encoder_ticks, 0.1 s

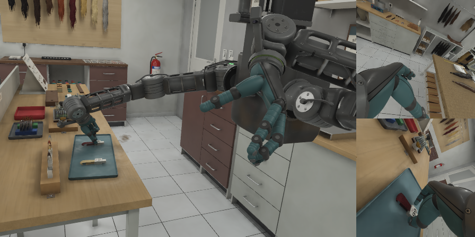R joints 76 34 -88 49 56 -114 97, 569 -438 28, -48 3 -88, -8 -100 1, 20, tips 16 22 124, 15 71 125, 6 44 74, -10 40 66. L joints 17 100 11 131 -113 101 -16, 453 456 380, 81 1 -59, 25 -91 33, 96, tips 15 12 123, 21 -106 124, 4 -106 125, -13 -107 122. Torso joints 537. Base. Camera 692 826 512, -36 -89 -28, -93 36 8
2910,2430,1051,2602,2685,746,3155,20,16,22,124,15,71,125,6,44,74,-10,40,66,2237,3185,2178,3539,763,3198,1864,96,15,12,123,21,-106,124,4,-106,125,-13,-107,122,537,0,0,2048

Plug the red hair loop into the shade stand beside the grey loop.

2903,2425,1051,2595,2683,753,3156,15,15,24,124,15,66,125,6,44,74,-10,41,66,2238,3184,2178,3539,763,3198,1864,96,15,12,123,21,-106,124,4,-106,125,-13,-107,122,537,0,0,2048
